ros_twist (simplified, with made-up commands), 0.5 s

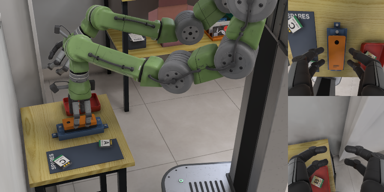R 626 -210 785, 71 2 -71, 4 -100 0, 40, tips 18 -28 131, 18 28 130, -18 28 130, -18 -28 130. L 530 -1 711, 7 1 -100, 21 -98 0, 63, tips 18 40 146, 18 -39 146, -18 -39 146, -18 40 146. Base. Camera 428 1108 1552, -8 -82 -57, -100 9 1

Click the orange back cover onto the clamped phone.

right_twist: {linear: {x: 0.000, y: 0.000, z: 0.000}, angular: {x: 0.00, y: 0.00, z: 0.00}}
right_gripper: {position: 0.040}
right_thumb: {thumb_x: 0.000, thumb_y: 0.000, thumb_z: 0.000}
right_index: {index_x: 0.000, index_y: 0.000, index_z: 0.000}
right_middle: {middle_x: 0.000, middle_y: 0.000, middle_z: 0.000}
right_ring: {ring_x: 0.000, ring_y: 0.000, ring_z: 0.000}
left_twist: {linear: {x: 0.007, y: 0.001, z: 0.050}, angular: {x: 0.15, y: -0.65, z: 0.00}}
left_gripper: {position: 0.064}
left_thumb: {thumb_x: 0.000, thumb_y: 0.000, thumb_z: 0.000}
left_index: {index_x: 0.000, index_y: 0.000, index_z: 0.000}
left_middle: {middle_x: 0.000, middle_y: 0.000, middle_z: 0.000}
left_ring: {ring_x: 0.000, ring_y: 0.000, ring_z: 0.000}
cmd_vel: {linear: {x: 0.000, y: 0.000}, angular: {z: 0.000}}
